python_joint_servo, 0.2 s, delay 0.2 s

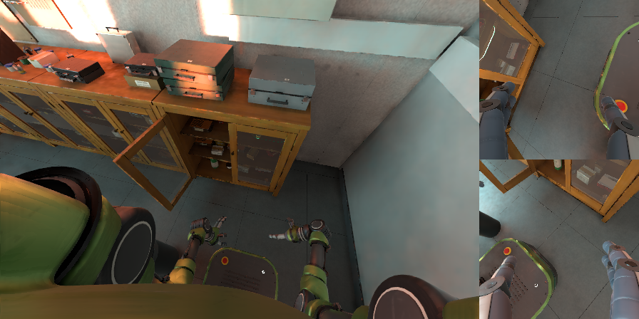R joints 17 -10 79 42 -102 11, 363 -160 590, 30 43 -85, 74 -67 -7, 126, tips 0 -75 146, 12 74 147, -12 74 147. L joints 11 -21 78 24 -75 -18, 288 159 514, 48 -32 -81, -87 -28 -41, 126, tips 0 75 145, 12 -74 147, -12 -74 147. Torso joints 565. Camera 102 17 1561, 57 14 -81, 24 -97 0
right.servo_j([0.297, -0.174, 1.386, 0.734, -1.785, 0.198])
right.gripper.move(0.126)
right.move_thumb(0.000, -0.075, 0.146)
right.move_index(0.012, 0.074, 0.147)
right.move_middle(-0.012, 0.074, 0.147)
left.servo_j([0.187, -0.373, 1.364, 0.410, -1.303, -0.309])
left.gripper.move(0.126)
left.move_thumb(0.000, 0.075, 0.145)
left.move_index(0.012, -0.074, 0.147)
left.move_middle(-0.012, -0.074, 0.147)
torso.move(0.565)

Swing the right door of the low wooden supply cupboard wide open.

right.servo_j([0.299, -0.174, 1.388, 0.733, -1.787, 0.197])
left.servo_j([0.192, -0.374, 1.366, 0.409, -1.306, -0.312])
torso.move(0.521)
